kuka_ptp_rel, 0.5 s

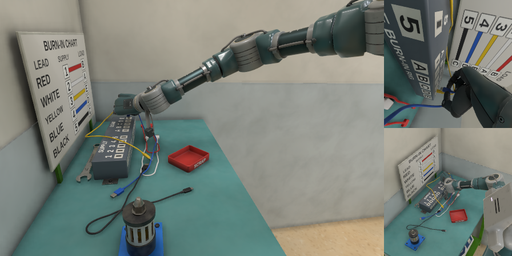R joints 65 62 -92 66 2 -49 39, 611 -632 910, 1 -89 -46, 100 -1 4, 2, tips 17 34 107, 19 56 108, 7 45 62, -10 43 55, -22 42 51. Torso joints 735. Base. Camera 516 203 1194, -18 -91 -39, -98 17 4

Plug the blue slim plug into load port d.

PTP_REL {A1 -0.58, A2 -0.38, A3 0.19, A4 -0.76, A5 0.42, A6 1.36, A7 0.35}
GRIP(0.5)
